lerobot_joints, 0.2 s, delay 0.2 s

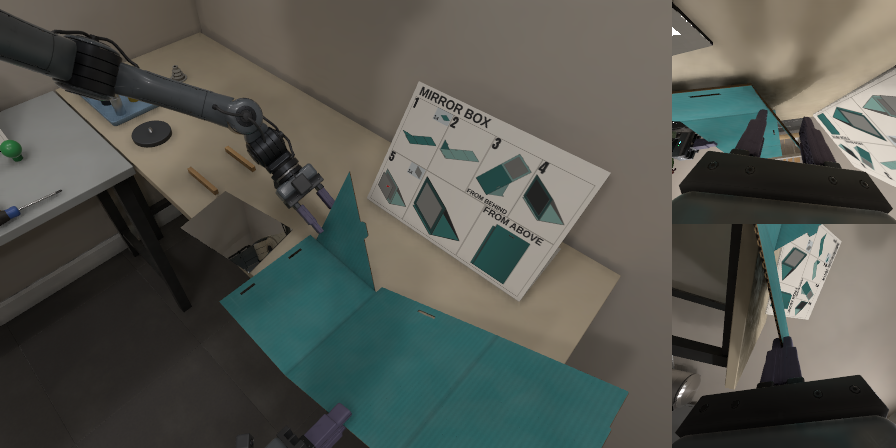R joints -24 33 -42 81 49 32 101, 336 -274 74, 98 20 0, -9 46 88, 2. L joints 36 29 -62 59 -37 17 3, 542 89 61, 25 -78 -57, 96 11 27, 46. Torso joints 577. Base. Camera 216 -435 776, 36 54 -76, 83 -55 0
{"right_j1.pos": -23.8, "right_j2.pos": 33.0, "right_j3.pos": -42.0, "right_j4.pos": 80.5, "right_j5.pos": 49.1, "right_j6.pos": 32.4, "right_j7.pos": 101.3, "right_grip.pos": 2, "left_j1.pos": 36.2, "left_j2.pos": 29.1, "left_j3.pos": -62.1, "left_j4.pos": 58.9, "left_j5.pos": -37.0, "left_j6.pos": 16.6, "left_j7.pos": 2.6, "left_grip.pos": 49, "t1.pos": 576.9, "forward.pos": 0.0, "left.pos": 0.0, "turn_left.pos": 0.0}

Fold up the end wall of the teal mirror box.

{"right_j1.pos": -24.5, "right_j2.pos": 37.4, "right_j3.pos": -47.8, "right_j4.pos": 91.1, "right_j5.pos": 52.6, "right_j6.pos": 26.5, "right_j7.pos": 79.1, "right_grip.pos": 0, "left_j1.pos": 36.2, "left_j2.pos": 32.4, "left_j3.pos": -66.6, "left_j4.pos": 65.8, "left_j5.pos": -33.0, "left_j6.pos": 15.3, "left_j7.pos": -10.4, "left_grip.pos": 49, "t1.pos": 576.9, "forward.pos": 0.0, "left.pos": 0.1, "turn_left.pos": 0.0}
